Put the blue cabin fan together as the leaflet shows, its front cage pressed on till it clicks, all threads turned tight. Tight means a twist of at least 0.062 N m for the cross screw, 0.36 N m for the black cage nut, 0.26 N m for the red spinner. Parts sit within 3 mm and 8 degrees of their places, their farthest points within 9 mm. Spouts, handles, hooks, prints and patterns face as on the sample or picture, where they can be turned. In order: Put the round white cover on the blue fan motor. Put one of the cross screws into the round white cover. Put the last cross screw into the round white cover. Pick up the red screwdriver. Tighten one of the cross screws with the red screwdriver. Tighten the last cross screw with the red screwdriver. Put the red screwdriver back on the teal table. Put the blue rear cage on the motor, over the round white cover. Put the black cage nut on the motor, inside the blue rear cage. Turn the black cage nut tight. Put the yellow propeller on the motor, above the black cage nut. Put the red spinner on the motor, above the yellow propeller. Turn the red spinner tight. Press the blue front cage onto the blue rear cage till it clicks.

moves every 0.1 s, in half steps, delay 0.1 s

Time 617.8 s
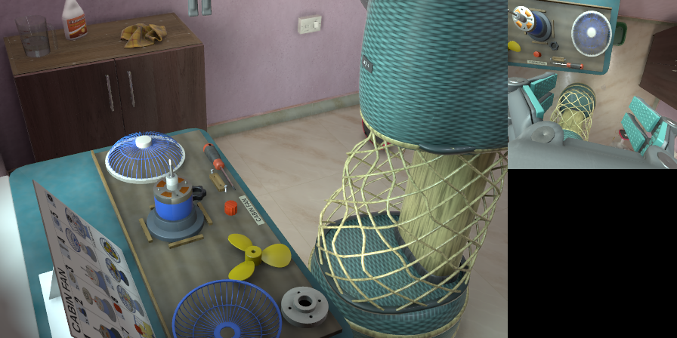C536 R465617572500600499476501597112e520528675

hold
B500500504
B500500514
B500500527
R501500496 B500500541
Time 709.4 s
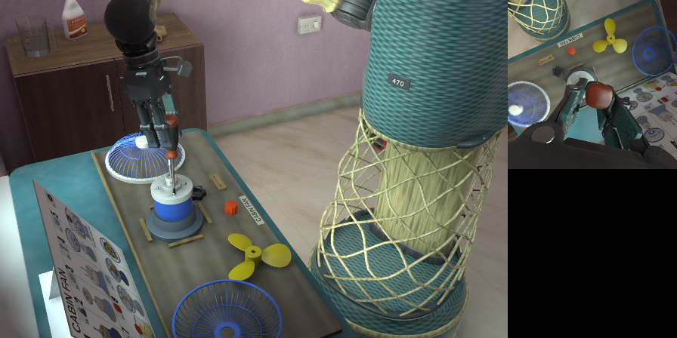C536 R455648483518598490463497407029e456573606

R510514510506602499500
R511514508505600496500
R512514507505598496500
R514514505505598496500e552432476
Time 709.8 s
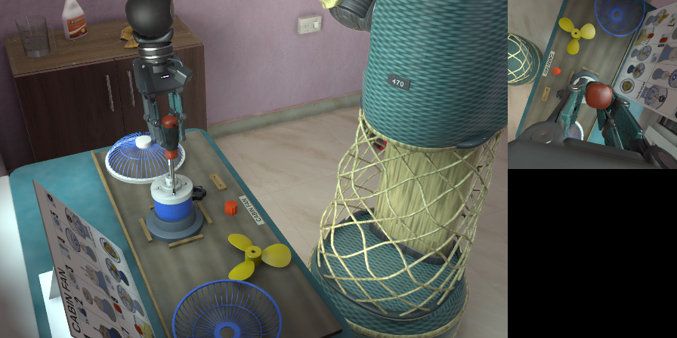C536 R457648485507598480410497457029e463561612

R516514502505600496500e560430465
R516514499504602495500e572428449
R514514495502604497500e585428436
R515514493502606497500e592434421
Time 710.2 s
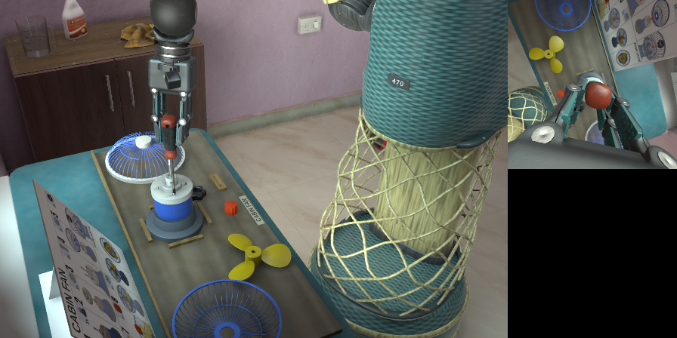C536 R460648485491598480407499537029e482540602

R512514491502610497500e599442409
R508512489501612496500e599454402
R505512486501612496500e596470399
R502512487501612498500e589486399
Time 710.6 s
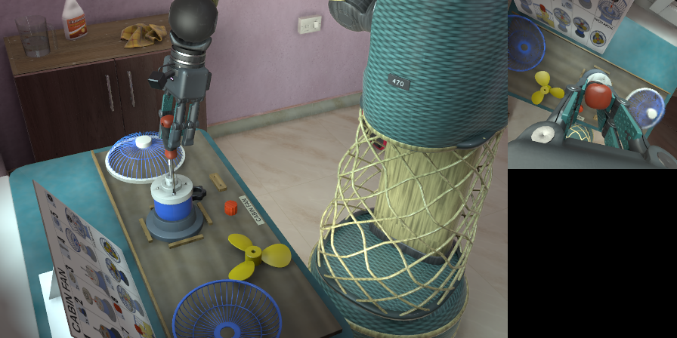C536 R462648483481598492462500593029e504529583

R499512487501614498500e581498403
R497512488500614500500e571508406
R495512489502614501500e561516411
R493512490502612501500e552524416
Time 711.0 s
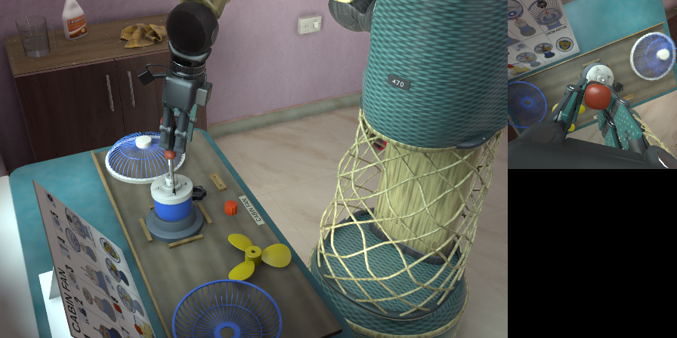C536 R462648480483598508543500590029e519530565

R490512493502612501500e541530424
R488512496503612502500e530532432
R488512499503614502500e521532441
R487510501502612501500e517530450
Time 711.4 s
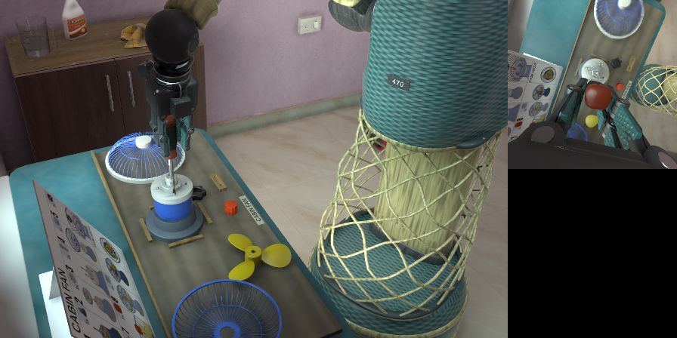C536 R460648478493598518592499539029e524534554

R489510502502596501500e513526462
R493510502502574504500e510518473
R496508502502544504500e507510483
hold
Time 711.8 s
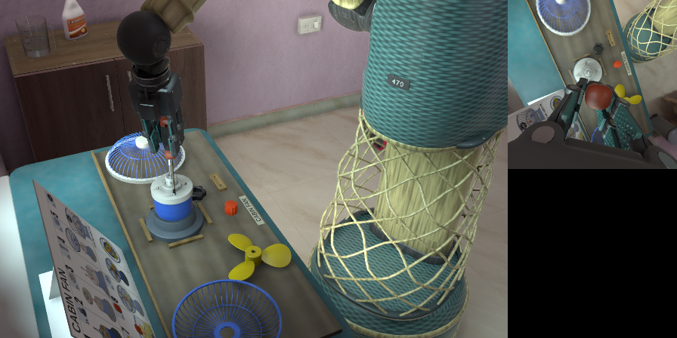C536 R457648478507598518596499471029e526539547

R499508502502504501500
hold
hold
R502498501
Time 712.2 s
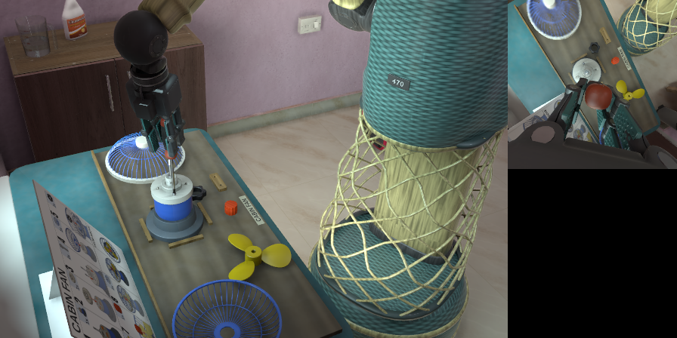C536 R457648478508598518593499464028e526539546

R502488501502496501500
R503480500502474501500
R506478499502448501500
R511488498500420500500
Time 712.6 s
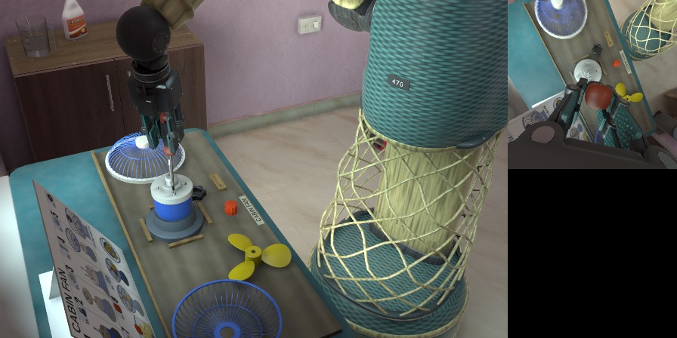C536 R457646478505598519597500476028e527538547

R514496501501400498500e488474541
R515498503501392498500
R512498507500390497500
R511498508500390497500e469472566
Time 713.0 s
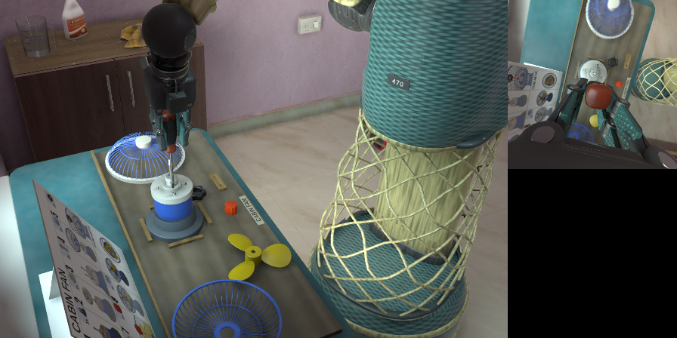C536 R460645478491598518588500548028e526533554

R510500510498390499500e457474575
R506500512500390497500e445480581
R506500512500390497500e434488586
R503500512500390497500e423500592
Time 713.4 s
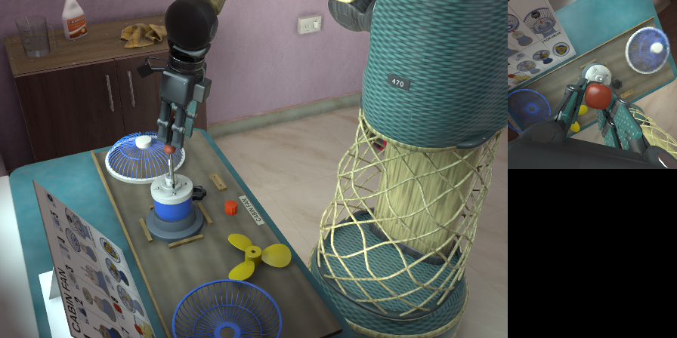C536 R462645481481598505524499597028e517528569

R501500513500390500500e412512597
R495500514500390500500
R493500512500390497500
R493500510500392497500e389558590
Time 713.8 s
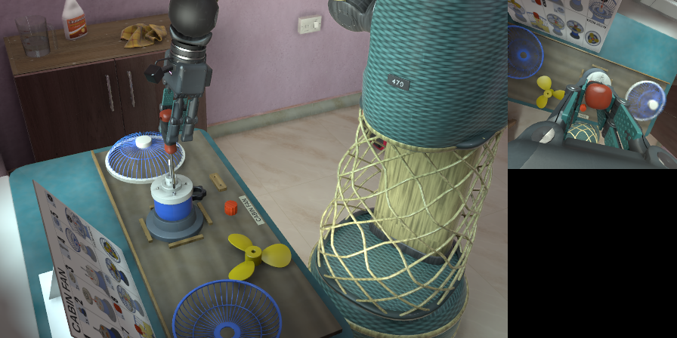C536 R461645484484598488437499578028e494532594

R491500508501392498500e392570582
R488502506501396498500e401578567
R489500502498398499500e414582553
R488500499498400499500e426580537
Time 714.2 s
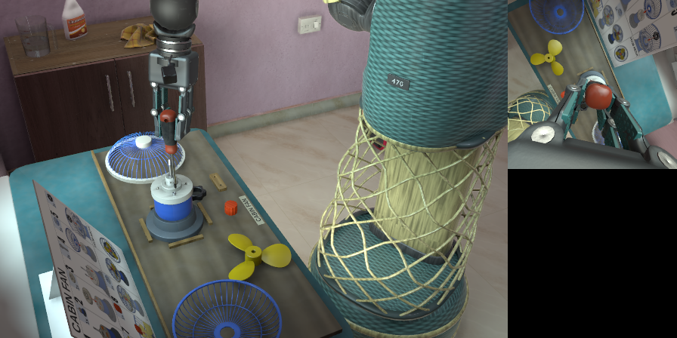C536 R459645485498598481401500511028e473548609

R488500499500402500500e437576521
R489500495500402500500e446572505
R490500493500400500500e456568492
R492500491501400498500e466560482
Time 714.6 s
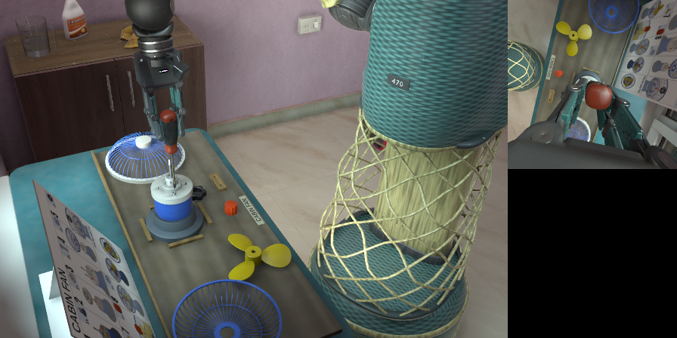C536 R456645485509598483414500449028e463560611

R493500490501400498500e472554470
R494500488500398500500e480546463
R498500486498398499500e486540458
R501500486500396500500e493534452
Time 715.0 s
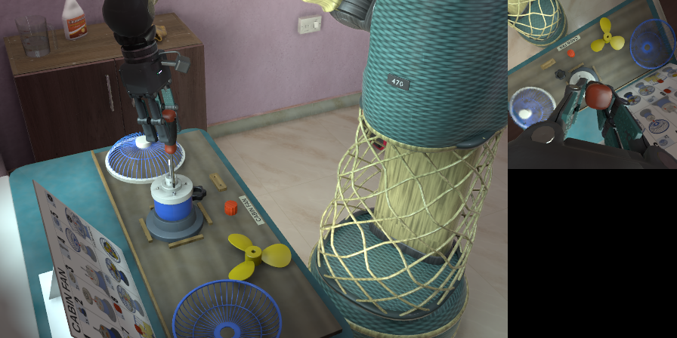C536 R455645483519598494472500404028e457572606

R503500485500392500500e496530448
R505500486500390500500e501526448
R507500488500390500500e503522452
R509498487500390500500e505516456
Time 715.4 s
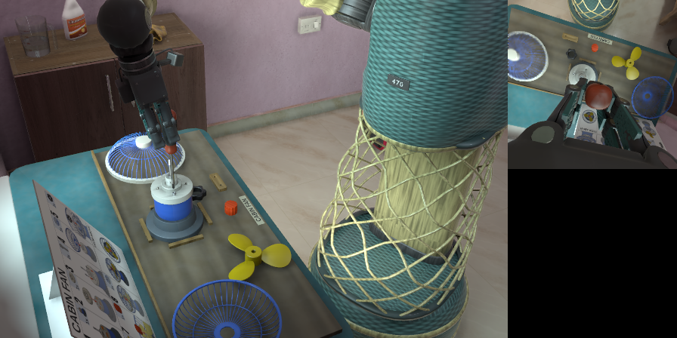C536 R455645480517598509549500413028e456579595

R510498490500404500500e505510466
R510500493500422500500e504506478
R507500498500454500500
R503498500500482500500
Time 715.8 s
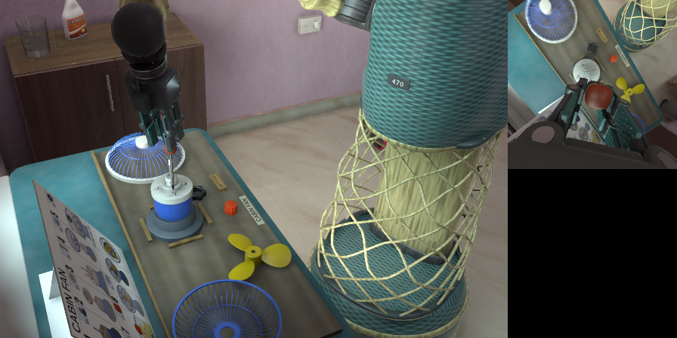C536 R457645478508598518592500461028e457582588

hold
hold
R503508502
R505514504
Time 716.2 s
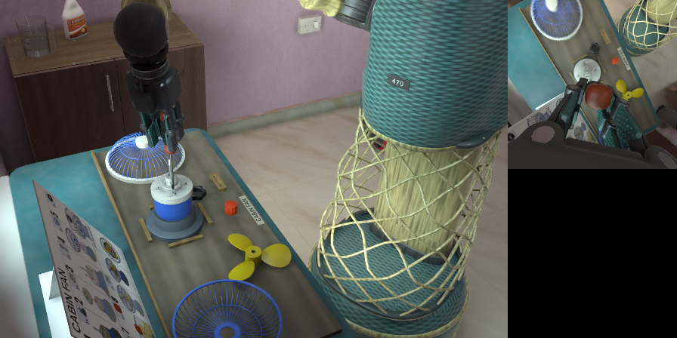C536 R457645478507598518593500464028e457581588

R503516502
R501512498
R501512498
R500510500500504500500
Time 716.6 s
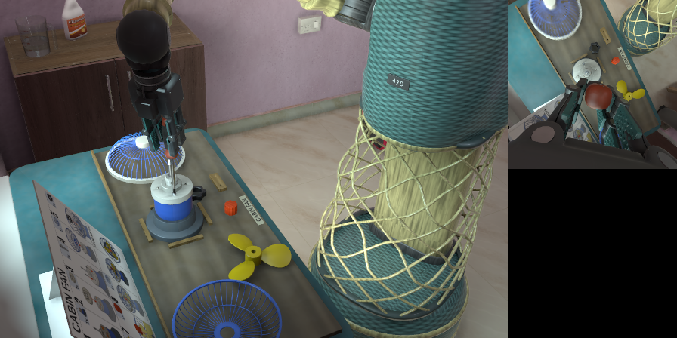C536 R457648478507598518593500464028e456582588

R499510502500528500500
R495512504500556500500e495504514
R492514507500582497500e491504526
R492514511498602499500e490496537
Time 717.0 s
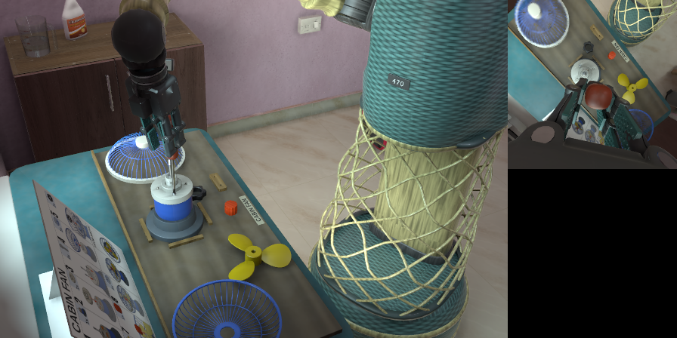C536 R457648479511598515580500439028e456582589

R492514514500610500500e492488544
R495514514503612500500e496484546
R498514513503610500500e500478547
R502514514503608500500e504472548
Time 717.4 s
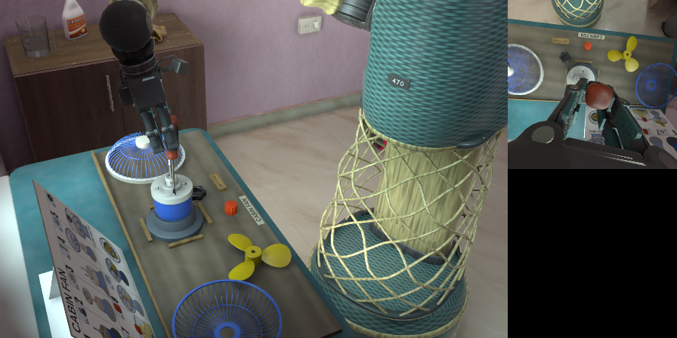C536 R455648481520598500511498401028e455579598

R504514515503606500500e509466542
R505514514506604499500e514460535
R506514512506600499500e521454525
R510514510504598498500e528448516
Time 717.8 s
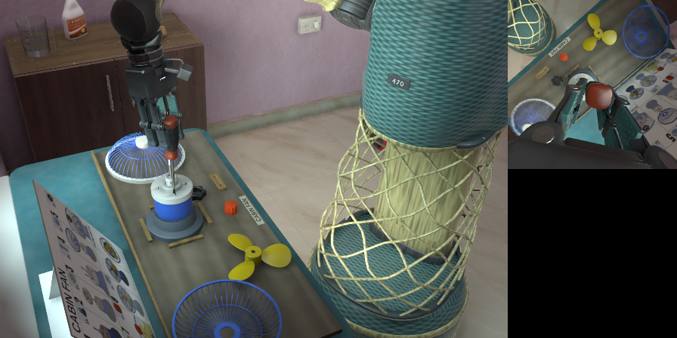C536 R456648484515598486439497421028e457572609

R513514509504598498500e535442506
R512514507505598496500e542438494
R514514505505598496500e549434481
R514514501504598495500e558430468
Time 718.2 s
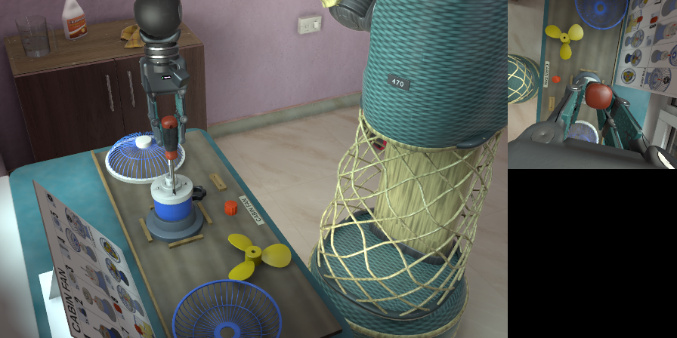C536 R458648485502598479402498481028e464559612

R514514501504598495500e568428455
R515512496504600495500e577428440
R515512493502604497500e587430425
R512512491502608497500e596438414
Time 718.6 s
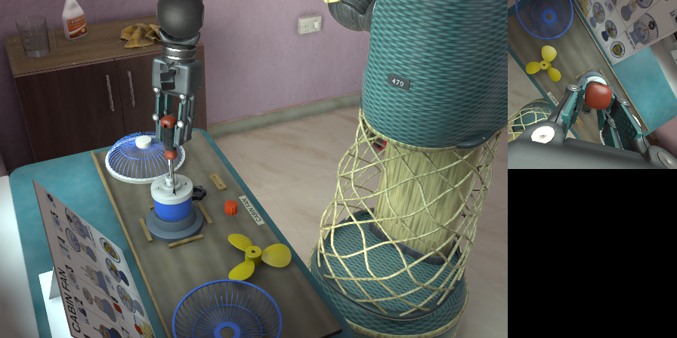C536 R460648485489598482414499551028e479542604

R510512490502612497500e599452406
R507512488502612497500e595466401
R504512488501612498500e591478400
R501512488501614498500e582490402
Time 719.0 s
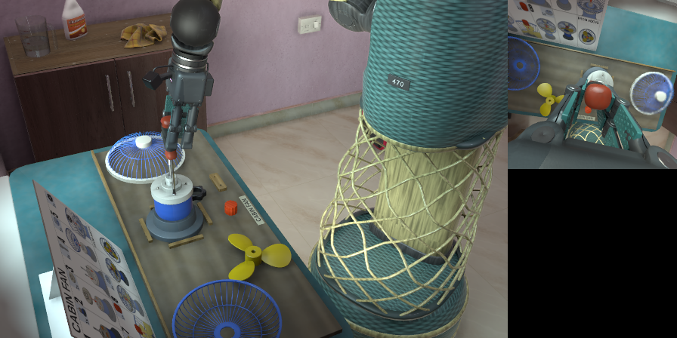C536 R462648482481598495478500598028e500531585

R498512489503614500500e573504404
R495510489503614500500e562514409
R493510490502612501500e554522416
R490510493503612502500e542526422
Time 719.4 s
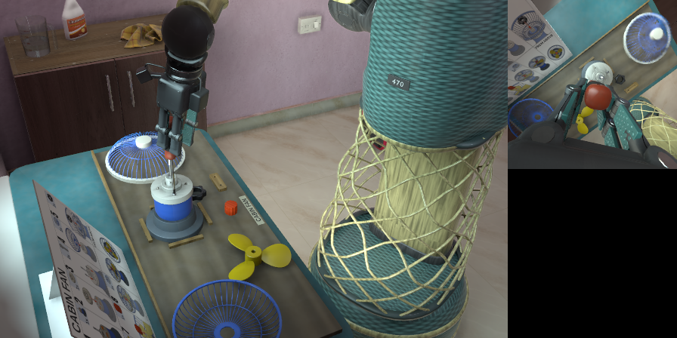C536 R461648479485598511557500582028e516530567

R491510496503612502500e534528430
R488510499502614501500e525530439
R487510501502612501500e519530450
R489510502503600502500e514524461
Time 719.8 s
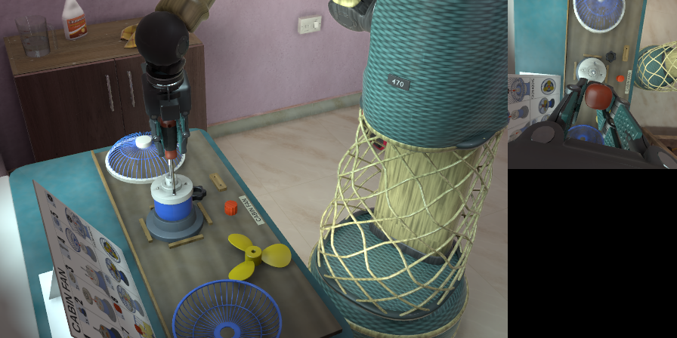C536 R459649478499598519599498513028e522535553

R492510501502580504500e512518469
R496510502502550504500e510510480
R499510502502522504500
hold
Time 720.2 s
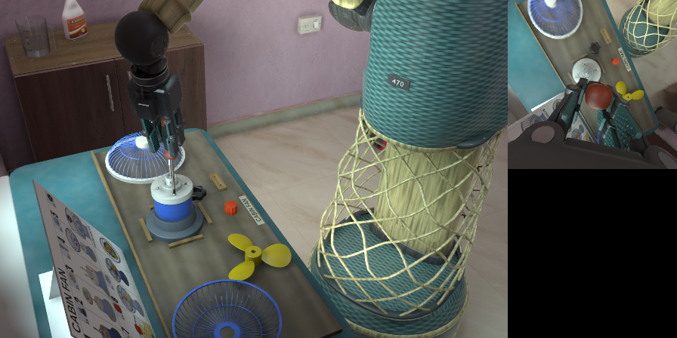C536 R457649478508598518594499465028e524539548

R499510502
hold
R498502503
R499492502
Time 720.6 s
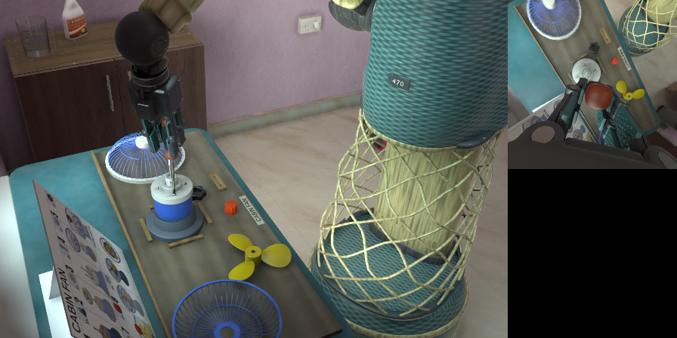C536 R457649478508598518593499464028e524539548

R502482501502480501500
R506476499502452501500
R511484498500424500500e495482526
R513494499500404500500e488478536
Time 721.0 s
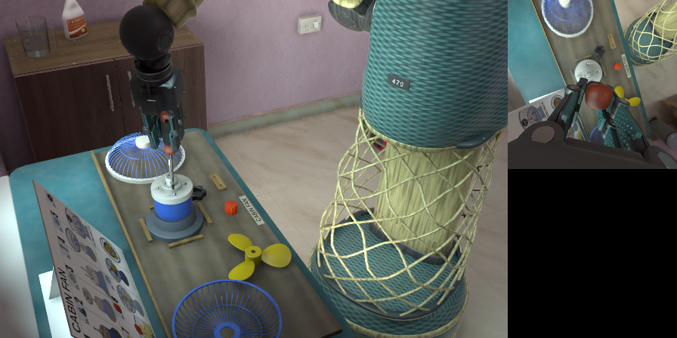C536 R458645478503598520599500487028e525537549

R513500502500394497500e484474545
R514498505500390497500e478472553
R514498508498390499500e471474563
R512500511500390500500e461476570
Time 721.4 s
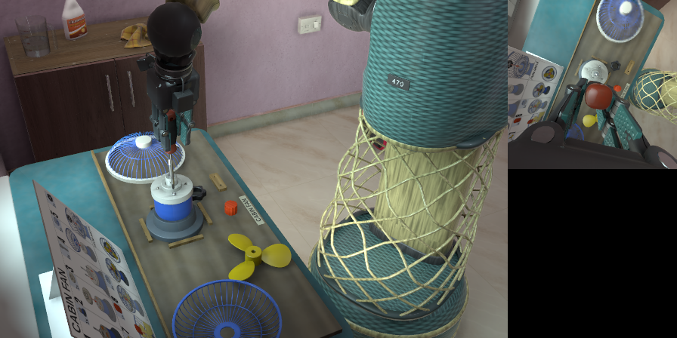C536 R461645479488598516579500562028e522532558

R507498510501390498500e449482577
R506500512500390497500e437490583
R502500514500390497500e427500590
R499500514500390497500e416512594
